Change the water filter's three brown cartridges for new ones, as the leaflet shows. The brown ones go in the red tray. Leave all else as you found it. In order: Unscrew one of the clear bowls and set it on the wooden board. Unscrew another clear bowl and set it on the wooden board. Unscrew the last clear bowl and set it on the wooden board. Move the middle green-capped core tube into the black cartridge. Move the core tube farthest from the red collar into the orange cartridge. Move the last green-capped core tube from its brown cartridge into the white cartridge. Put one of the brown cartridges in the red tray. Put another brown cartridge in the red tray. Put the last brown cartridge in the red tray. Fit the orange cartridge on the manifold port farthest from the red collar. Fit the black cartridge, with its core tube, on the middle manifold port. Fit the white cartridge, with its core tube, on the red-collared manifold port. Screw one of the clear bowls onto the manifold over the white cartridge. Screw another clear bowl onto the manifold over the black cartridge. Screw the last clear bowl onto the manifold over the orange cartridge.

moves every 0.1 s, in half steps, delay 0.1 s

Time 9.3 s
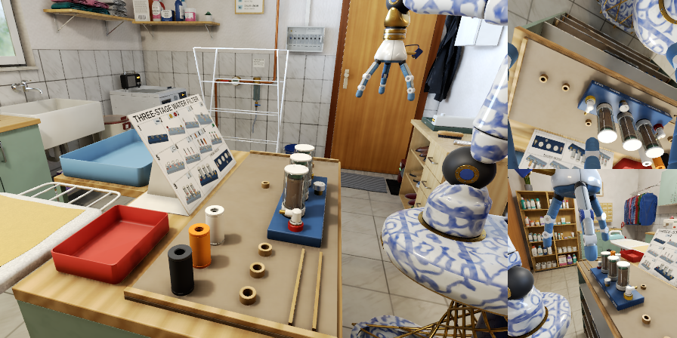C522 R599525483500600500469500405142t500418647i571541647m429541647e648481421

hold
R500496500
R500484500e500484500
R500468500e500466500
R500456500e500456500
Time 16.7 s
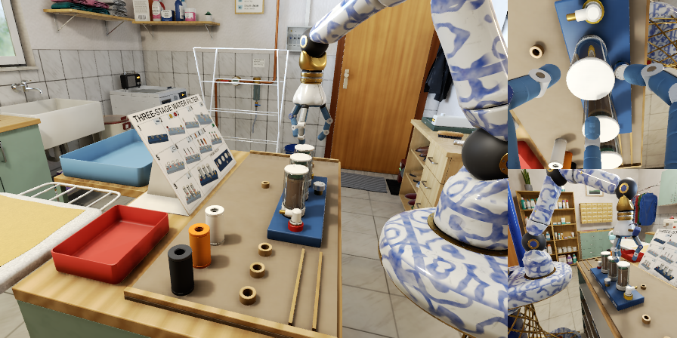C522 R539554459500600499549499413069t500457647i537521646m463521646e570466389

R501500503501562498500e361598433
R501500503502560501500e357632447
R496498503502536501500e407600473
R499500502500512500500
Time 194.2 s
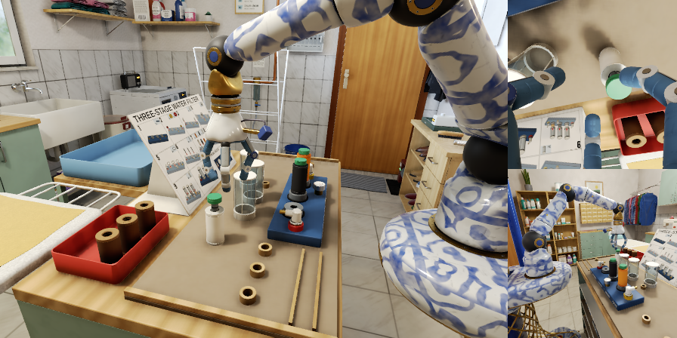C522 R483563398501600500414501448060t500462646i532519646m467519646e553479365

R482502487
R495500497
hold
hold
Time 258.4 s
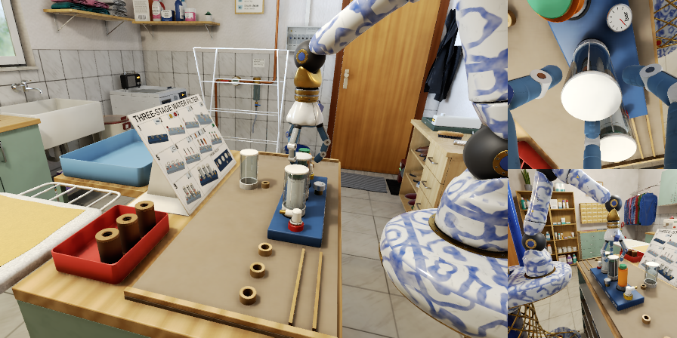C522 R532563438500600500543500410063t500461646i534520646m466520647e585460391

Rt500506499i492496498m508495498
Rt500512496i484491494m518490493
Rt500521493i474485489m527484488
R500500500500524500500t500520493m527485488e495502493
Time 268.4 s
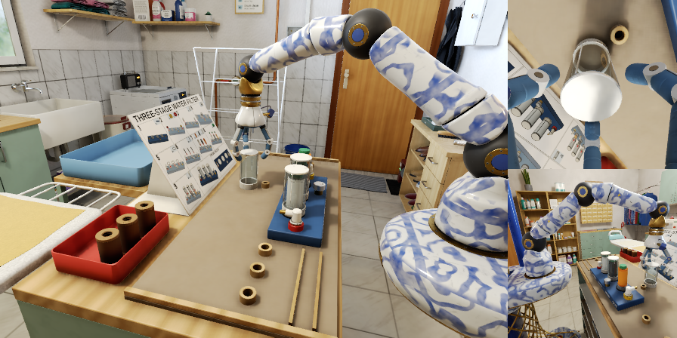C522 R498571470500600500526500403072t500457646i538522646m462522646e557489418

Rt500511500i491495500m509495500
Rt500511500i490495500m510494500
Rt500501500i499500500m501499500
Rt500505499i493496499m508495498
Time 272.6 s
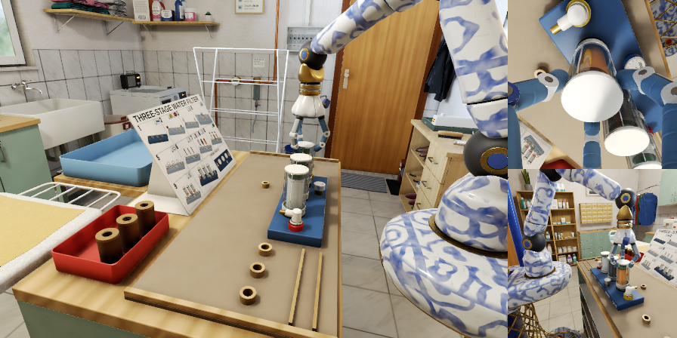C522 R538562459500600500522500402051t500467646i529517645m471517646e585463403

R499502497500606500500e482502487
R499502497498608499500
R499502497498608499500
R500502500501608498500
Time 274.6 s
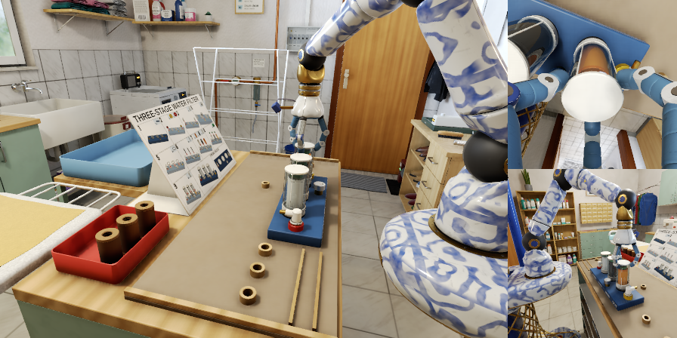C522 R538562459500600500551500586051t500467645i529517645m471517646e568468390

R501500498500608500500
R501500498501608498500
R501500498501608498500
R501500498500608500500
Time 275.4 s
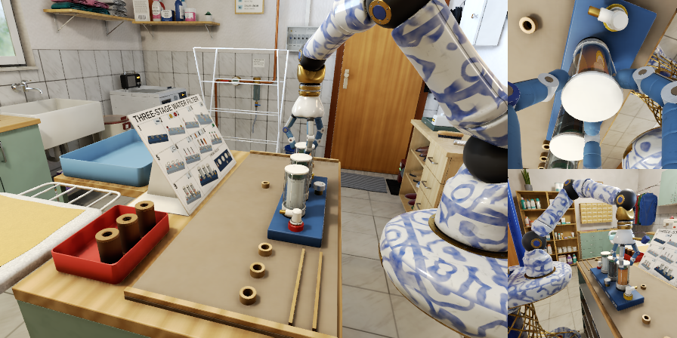C522 R538562459500600500578500437051t500467645i529516645m471517646e552479381

R501500498500602500500
R501500498501596498500e459546486
R501498498501566498500e459550486
R500498500500528500500
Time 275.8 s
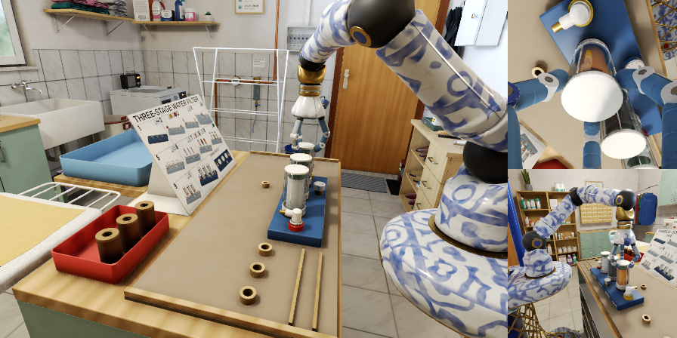C522 R538562459500600500516500401051t500467645i529517645m470516646e544488378

hold
hold
Rt500517494i477488490m523488490
Rt500508498i489495497m511495497
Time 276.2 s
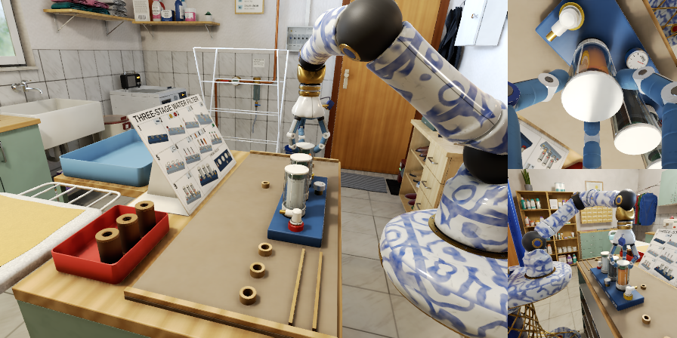C522 R538562459500600500511500401054t500465646i530517646m469517646e544489378

Rt500499500i500500501m500500501
Ri501500500m499500500
Rt500499500i501501500m499501500
Rt500498499i501501499m499501499
Rt500497500i503502500m497502500
Rt500495500i505503500m496503500
Rt500496501
Rt500497501
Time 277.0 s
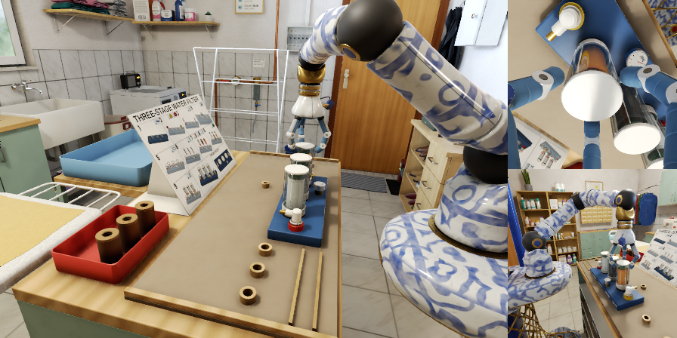C522 R538562459500600500511500401065t500460646i535520646m465520646e544489378

R500500500500498500500i501501501
R500500500500468500500
R500500500500426500500
R503500499500400500500e526468508
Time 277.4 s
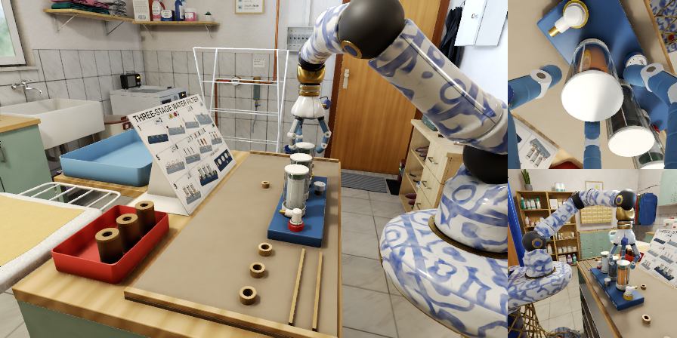C522 R538562459500600500536500407067t500459647i536521647m464521646e546486379

R502498501500392500500
R500498500500392500500
R500498500500394500500
R500498500498394499500
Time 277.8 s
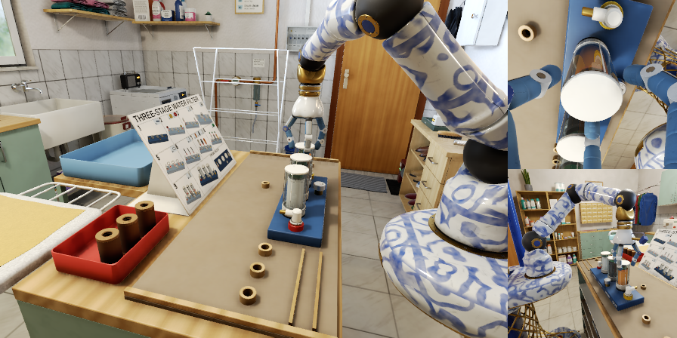C522 R538562459500600500592500462067t500459647i536521647m464521646e553479381

R500498500497394501500e530472517
R500500500499394502500
R500500500499394502500
R500498500500392500500
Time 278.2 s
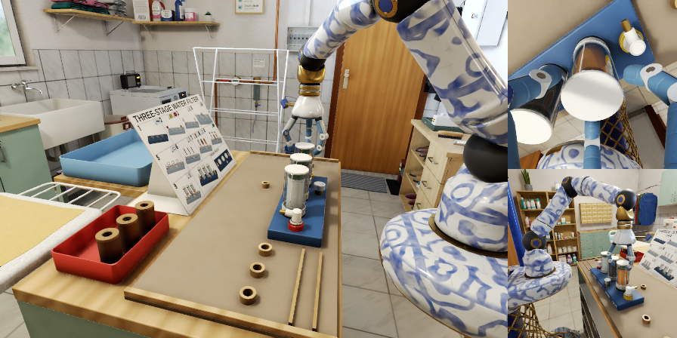C522 R538562459500600499592500540067t500459647i536521647m464521646e560473385

R500498500500392500500
R500498500499394502500
R500498500499394502500
R500500500500394500500e522490514
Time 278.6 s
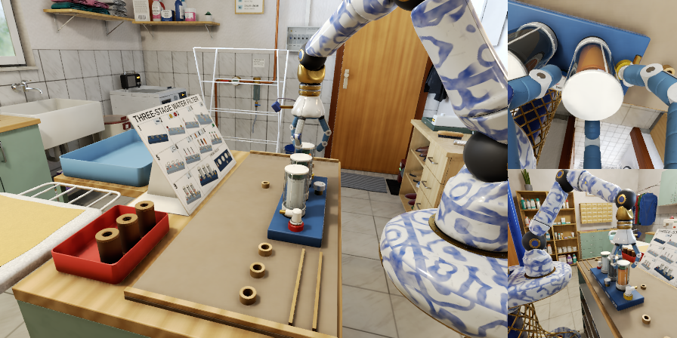C522 R538562459500600500534500594067t500459647i536521647m464521646e567468390

R500500500498394499500
R500498500498394499500
R502498501499394502500
R500500500499394502500
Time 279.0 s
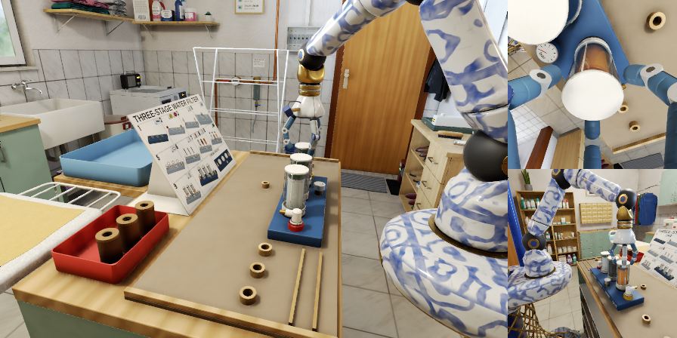C522 R538562459500600500456500590067t500459647i536521647m464521646e572466393

R500500500500394500500
R500498500498392499500
R500498500498392499500
R500500500499394502500
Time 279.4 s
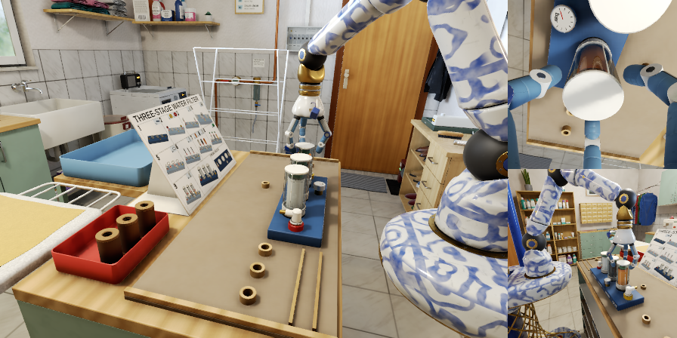C522 R538562459501600500405501530067t500459647i536521647m464521646e576465397

R500500500499394502500e511496509
R502500501500394500500
R500500500500394500500
R500498500500394500500
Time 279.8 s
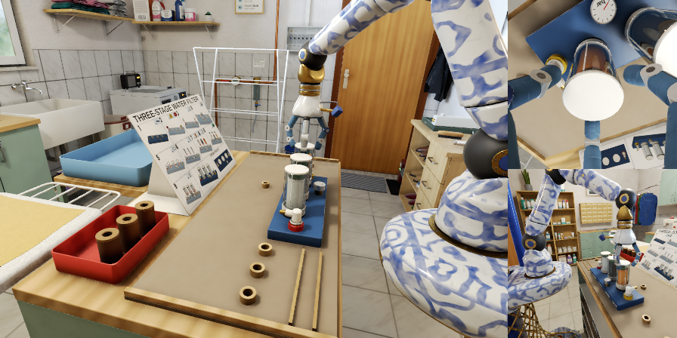C522 R538562459500600500412500453067t500459647i536521647m464521646e579464399

R500498500499394502500
R500500500497392501500
R500500500500392500500
R500498500500394500500
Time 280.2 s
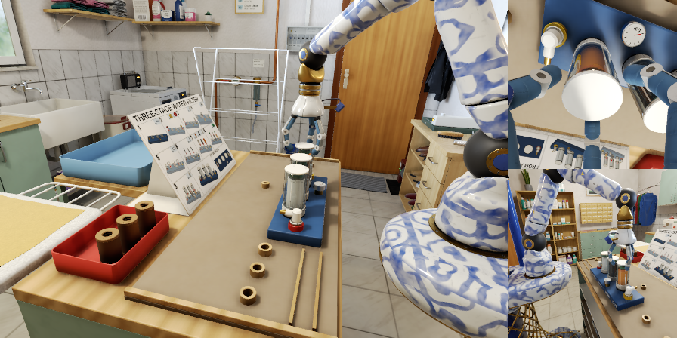C522 R538562459500600500473500404067t500459647i536521647m464521646e582463401

R501498498500396500500
R500500500499426502500
R500500500499468502500
hold
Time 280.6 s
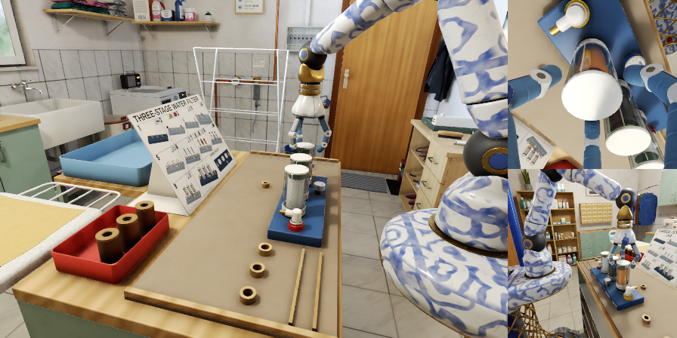C522 R538562459500600500526500403067t500459647i536521647m464521646e584463403

R500500500500500500500
Rt500501500i499499500
Rt500507500i494496500m505497501
Rt500511500i490494500m510494501
Rt500504499i494496498m506497499
Rt500511497i485491495m515492495
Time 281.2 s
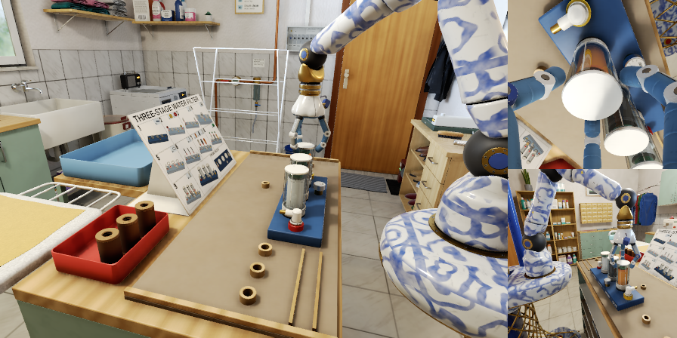C522 R538562459500600500526500404055t500465647i530518647m469518647e584463403

Rt500519493i477487489m523486489
Rt500522492i474485488m527485488
R500498500500532500500m526485488
R500498500501576498500e486502488
R500498500501600498500m525484488
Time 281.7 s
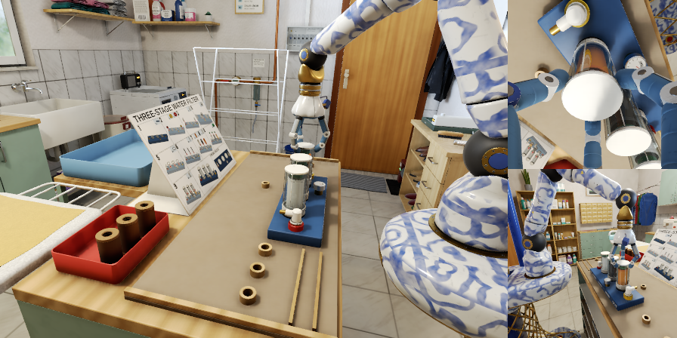C522 R538562459500600500509500400051t500467646i529516646m471518646e583463402

R500498500500606500500
R502498501500608500500
R500498500501608498500
R500498500501606498500
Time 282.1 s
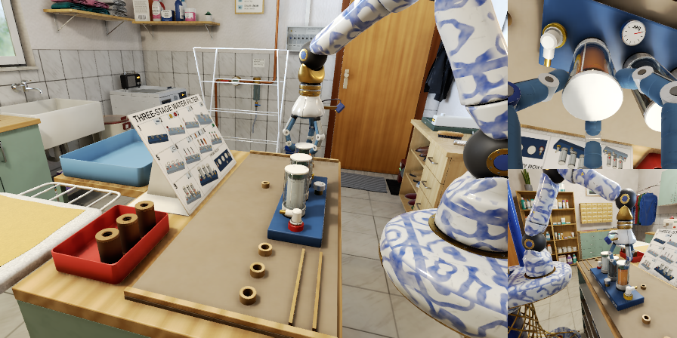C522 R538562459500600500435500424051t500467646i529516646m471518646e580464400

R500498500500606500500
R502498501500608500500i474486488m524483488
R502498501501608498500
R502498501501606498500e479506484
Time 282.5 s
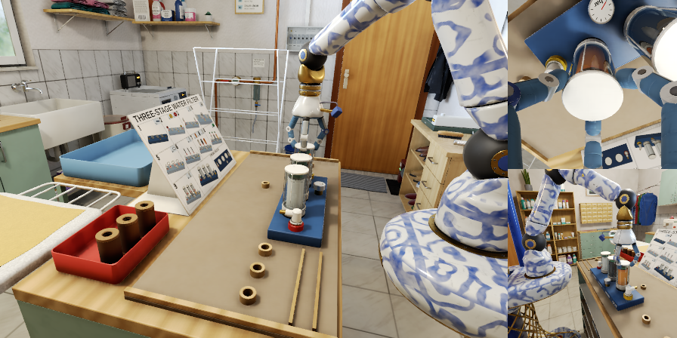C522 R538562459500600500400500494051t500467646i529516646m471518646e577464397

R502498501501606498500
R502498501500608500500
R502498501500608500500
R502498501501606498500
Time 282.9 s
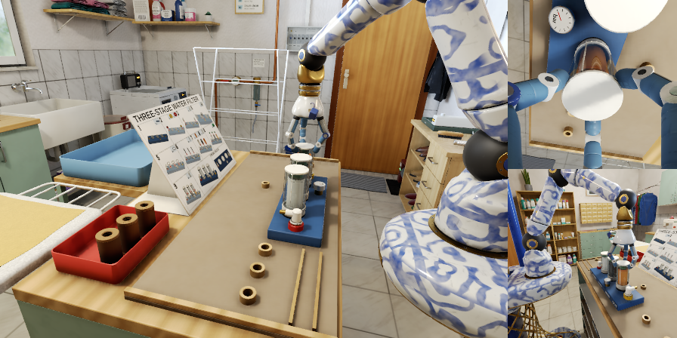C522 R538562459500600500426500568051t500467646i529516646m471518646e573466394

R502498501501606498500
R502498501501608498500i474487488m523482488
R502498501501608498500e472512480
R502498501501608498500
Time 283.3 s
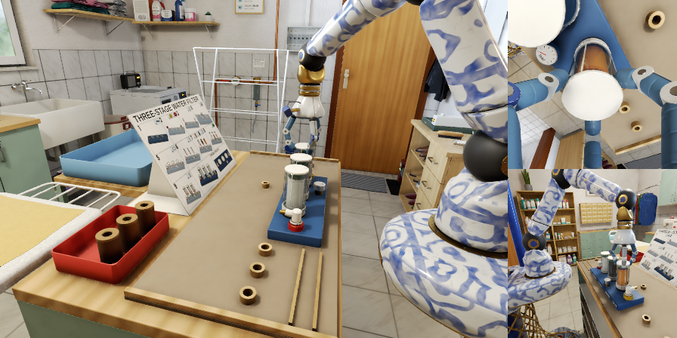C522 R538562459500600500488500599051t500467646i529516646m471517646e570467392

R503498499500606500500
R503498499502606501500
R503498499501608498500
R503498499501608498500e463522479
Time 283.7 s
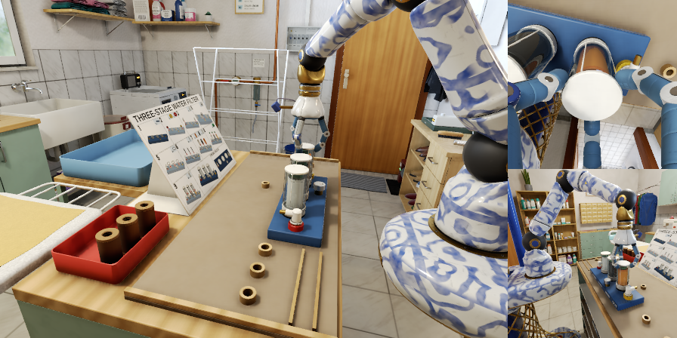C522 R538562459499600500563501578051t500466646i528516646m470517646e564470388

R503498499501606498500
R503496499501606498500
R503498499500608500500
R501498498500608500500
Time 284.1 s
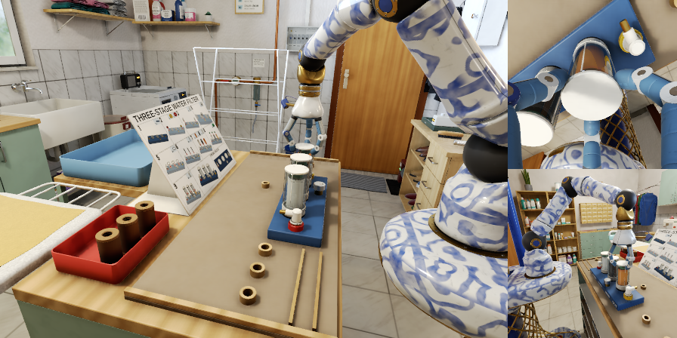C522 R538563459500600500600500498051t500466646i528516646m470516646e555476383

R501496498501606498500e462536481
R501498498501606498500
R501498498501606498500
R500498500500608500500
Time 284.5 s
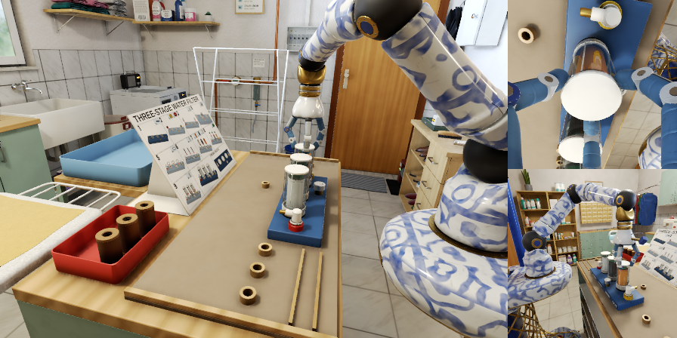C522 R538563459500600500568500427051t500466646i528516646m470516646e548483379

R500498500500606500500i476486489
R500496500500574500500e474532492
R500496500500532500500
hold
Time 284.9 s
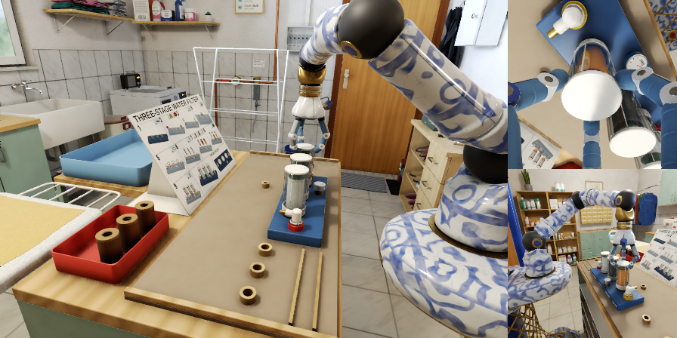C522 R538563459500600500511500401051t500466646i528516646m470516646e543490378

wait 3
R500494500
hold
hold
R502494501t500514496i484490494m517489494
Rt500503499i496498499m504497499
Rt500499500i501500500m499500500
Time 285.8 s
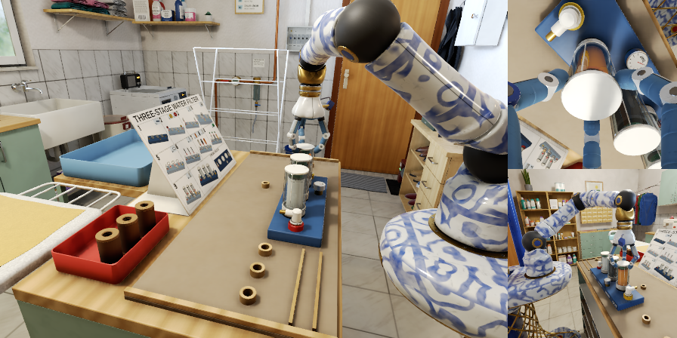C522 R538563459500600500511500401052t500466646i529517646m469517646e543489378

Rt500499500i501500500m499500500
R500496500t500498500i501501500m499500500
Rt500498500i502501500m499501500
Rt500495500i506503500m496502500
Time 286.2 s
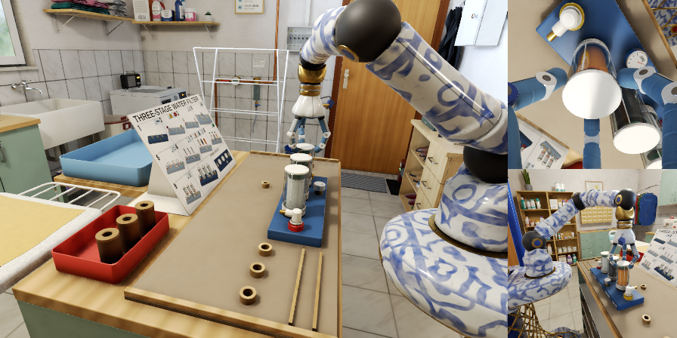C522 R538562459500600500511500401057t500463646i531518646m467518647e543489378

Rm496503500
Rt500496500
hold
R500500500500488500500
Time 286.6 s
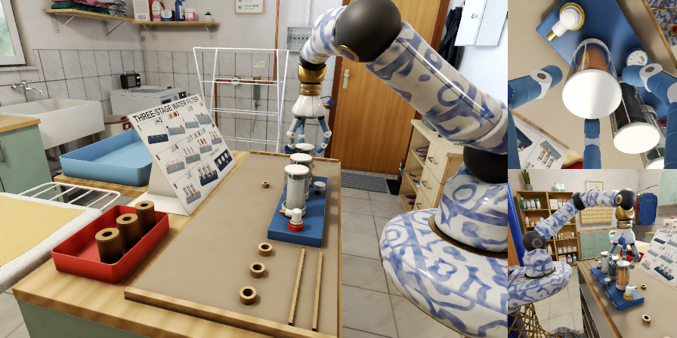C522 R538562459500600500511500401067t500459646i536520646m464521647e543489378

R500500500500448500500
R500500500500410500500
R502498501500394500500
R502498501500392500500
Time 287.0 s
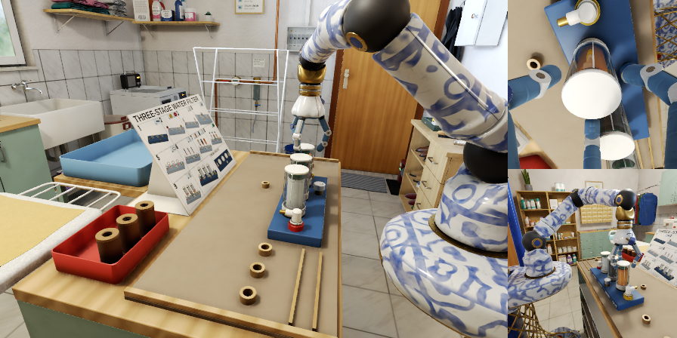C522 R538562459500600500554500416068t500458646i536520646m464521647e546485379

R500498500500394500500
R500500500500394500500e530472512
R500500500500392500500
R500500500500394500500
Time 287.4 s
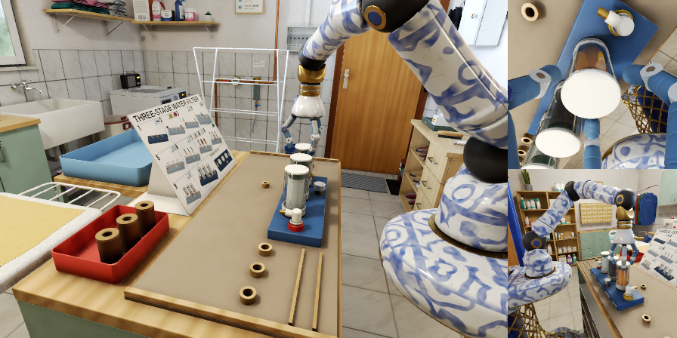C522 R538562459500600500598500481068t500458646i536521646m464521647e553478382

R500498500500394500500
R502498501500394500500
R500498500497394501500
R500500500497394501500e527482517
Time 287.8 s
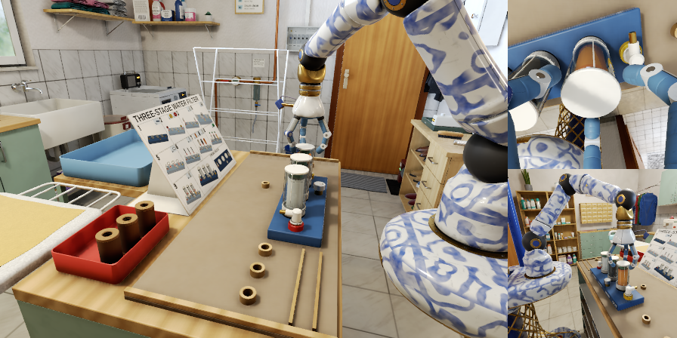C522 R538562459500600500576500565068t500458646i536521646m464521647e563471387

R500500500500394500500
R500500500500394500500
R500498500499392502500
R500498500497392501500
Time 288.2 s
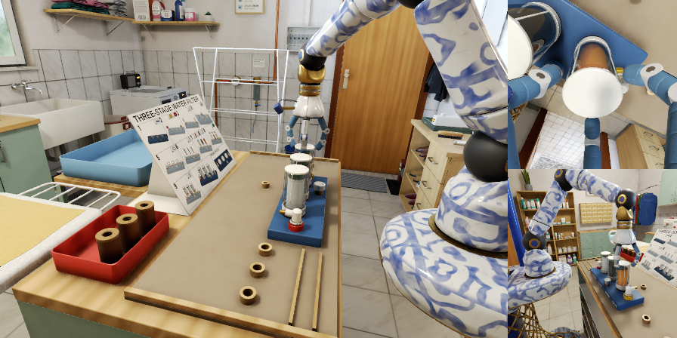C522 R538562459500600500515500599068t500458646i536520646m464521647e567468390

R500500500498394499500
R500500500500394500500
R502500501500394500500e517494510
R503500499499394502500
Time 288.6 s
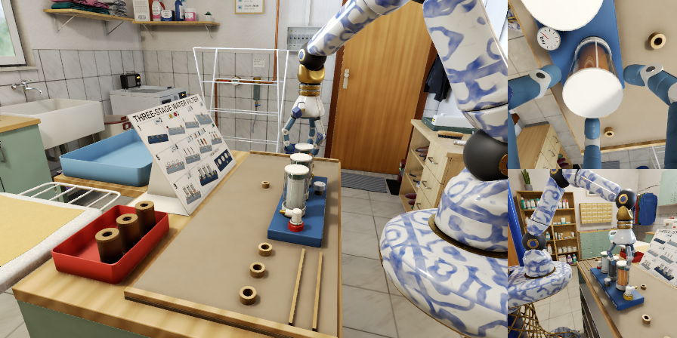C522 R538562459500600500439500579068t500458646i536520646m464521647e573466394

R498500499497394501500
R500498500498392499500
R500498500500392500500
R500500500499394502500
